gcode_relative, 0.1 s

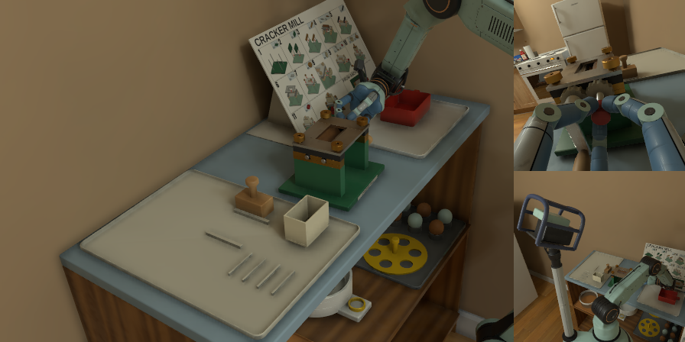R 450 -182 98, 31 95 -2, 67 -23 -71, 13, tips 0 -10 145, 10 6 145, -19 11 146. Base. Camera 300 1038 713, 26 -82 -52, -97 -25 -9

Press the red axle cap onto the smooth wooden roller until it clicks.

G91 G1 X0.6 Y-0.4 Z-0.2 A0.0 B0.0 C0.0 S0.0
M100 (thumb) 0.0 -3.9 2.0
M100 (index) 4.9 2.9 4.0
M100 (middle) -4.9 3.0 3.0
